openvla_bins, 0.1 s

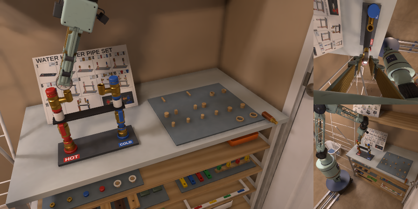R -288 -90 712, -35 85 39, 34 51 -79, 27. Base. Camera 623, -4 -83 -55

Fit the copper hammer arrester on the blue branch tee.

131 122 126 128 128 128 40 128 128 128
